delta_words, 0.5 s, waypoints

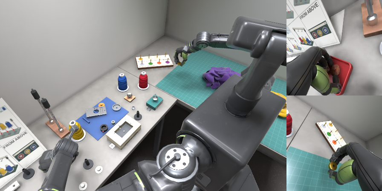R 235 642 884, 1 100 -1, -60 1 80, 17, tips 14 32 123, 23 64 125, 6 64 125, -10 43 56, -22 42 51. L -364 779 313, -1 100 -2, 99 1 -13, 16, tips 16 -24 106, 17 -67 107, 6 -43 72, -10 -40 64, -21 -39 58. Base. Camera 782, 1 73 69, 100 -2 0

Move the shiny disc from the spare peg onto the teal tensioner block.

R right 0 tipaway 0 close 15t501511496i500494498m500495498r500500500l501499501 L up 40 tipaway 0 open 3t500501500i499496500m500500502r500500502l500501502 B500500500
